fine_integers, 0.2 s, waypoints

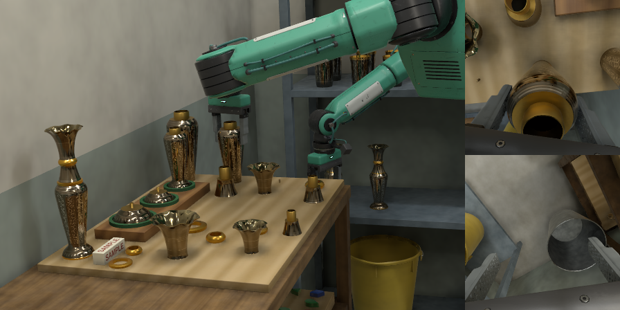R 561 -127 746, 0 0 -100, 0 100 0, 110. L 650 176 959, 0 1 -100, 99 11 0, 75. Base. Camera -692 1599 1394, 67 -71 -24, -74 -67 -6
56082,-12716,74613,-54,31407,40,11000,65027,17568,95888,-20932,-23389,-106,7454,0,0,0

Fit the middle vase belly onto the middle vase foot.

56089,-12716,74605,-55,31411,32,11000,65043,17584,97020,-20938,-23387,-97,6459,4,-23,-2
